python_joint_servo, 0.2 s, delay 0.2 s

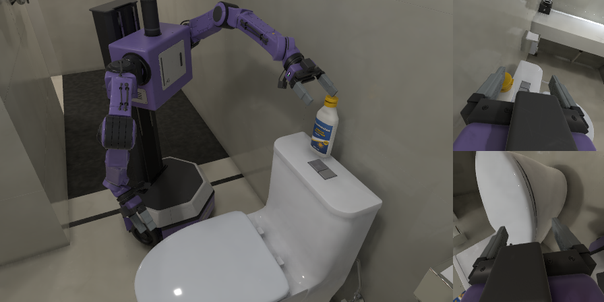R joints 85 56 -10 117 -63 92 54, 223 -460 483, 66 -23 -71, -68 22 -70, 94. L joints 126 -18 32 47 -15 -17 7, 732 -158 985, 74 -53 -42, -58 -81 0, 94. Torso joints 554. Camera 784 -1075 1428, -29 74 -60, 93 37 1
right.servo_j([1.488, 0.974, -0.170, 2.050, -1.101, 1.598, 0.943])
right.gripper.move(0.094)
left.servo_j([2.197, -0.313, 0.562, 0.814, -0.264, -0.289, 0.125])
left.gripper.move(0.094)
torso.move(0.554)

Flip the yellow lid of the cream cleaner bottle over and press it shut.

right.servo_j([1.490, 0.973, -0.171, 2.049, -1.099, 1.594, 0.946])
left.servo_j([2.183, -0.321, 0.552, 0.815, -0.269, -0.271, 0.124])
